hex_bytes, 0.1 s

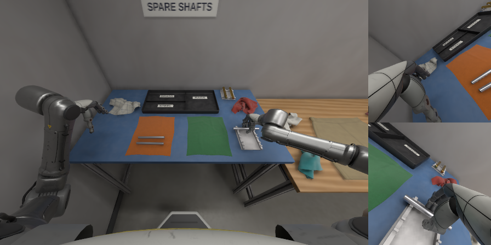R 389 599 483, 0 100 0, 1 0 100, 29, tips 15 28 134, 25 73 135, 6 74 135, -11 74 132. L -410 435 402, 0 100 0, 0 0 -100, 104, tips 9 10 133, 25 -112 135, 6 -113 135, -11 -113 131. Base. Head 0 48. Camera 628, 0 75 67, 100 0 0

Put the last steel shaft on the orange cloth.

800800800800800800CA5800800800800800800800800800800800800800800800800800800000800800800800800800800800800800800800800800800800800
